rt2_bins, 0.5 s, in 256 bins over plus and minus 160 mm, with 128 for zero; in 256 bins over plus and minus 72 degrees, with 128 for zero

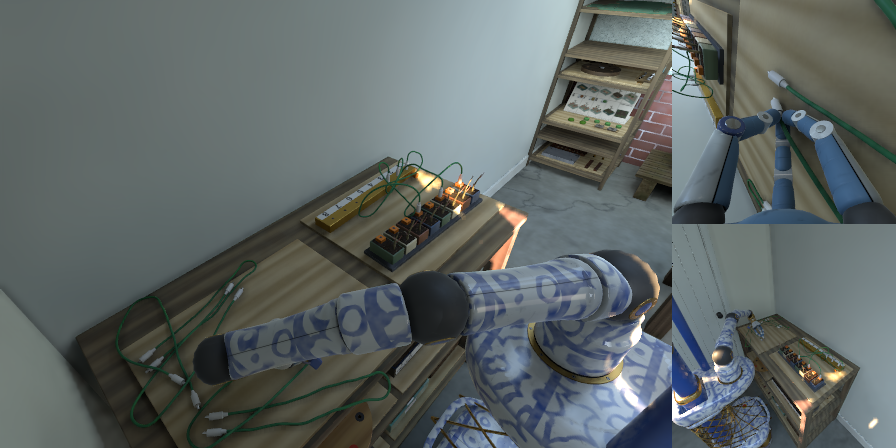R 464 314 874, 7 -75 -65, 23 65 -73, 1, tips 0 -14 147, 6 3 149, -6 2 148. Base. Camera 99 584 1537, 55 -55 -63, -72 -69 -3

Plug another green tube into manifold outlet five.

0 128 129 136 128 128 128 252 128 130 128 126 127 127 130 127 127 128 128 128
